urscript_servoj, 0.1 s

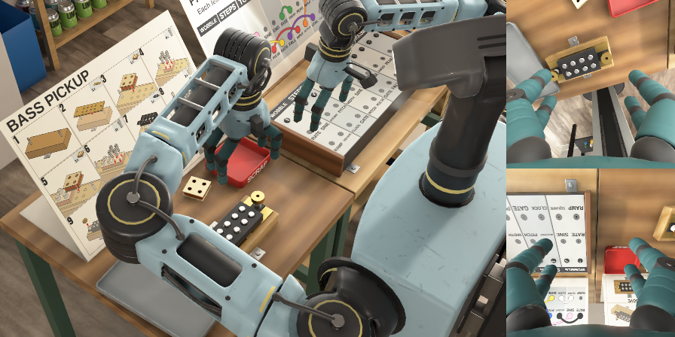R joints 98 75 -85 129 -85 95 144, 385 -266 169, 9 0 -100, -1 100 0, 87, tips 19 -51 131, 19 52 131, -19 52 131, -19 -52 131. L joints 98 10 -83 93 -81 98 -26, 402 -41 196, -1 0 -100, -33 -94 0, 88, tips 19 52 131, 19 -53 131, -19 -53 131, -19 53 131. Torso joints 639. Base. Camera -73 584 1016, 40 -55 -73, -80 -60 1
servoj([1.7034, 1.3101, -1.4870, 2.2597, -1.4888, 1.6625, 2.5186]) # right
rq_move(56) # right
set_thumb([0.019, -0.051, 0.131]) # right
set_index([0.019, 0.052, 0.131]) # right
set_middle([-0.019, 0.052, 0.131]) # right
set_ring([-0.019, -0.052, 0.131]) # right
servoj([1.7129, 0.1748, -1.4443, 1.6185, -1.4159, 1.7130, -0.4466]) # left
rq_move(54) # left
set_thumb([0.019, 0.052, 0.131]) # left
set_index([0.019, -0.053, 0.131]) # left
set_middle([-0.019, -0.053, 0.131]) # left
set_ring([-0.019, 0.053, 0.131]) # left
set_torso([0.639])
set_base([0.000, 0.000, 0.0000])

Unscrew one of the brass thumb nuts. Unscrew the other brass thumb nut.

servoj([1.6981, 1.2207, -1.4830, 2.2474, -1.4875, 1.6594, 2.5786]) # right
rq_move(101) # right
set_thumb([0.019, -0.040, 0.131]) # right
set_index([0.019, 0.041, 0.131]) # right
set_middle([-0.019, 0.041, 0.131]) # right
set_ring([-0.019, -0.041, 0.131]) # right
servoj([1.6979, 0.2480, -1.4268, 1.6930, -1.4155, 1.7396, -0.7666]) # left
rq_move(100) # left
set_thumb([0.019, 0.041, 0.131]) # left
set_index([0.019, -0.042, 0.131]) # left
set_middle([-0.019, -0.042, 0.131]) # left
set_ring([-0.019, 0.042, 0.131]) # left
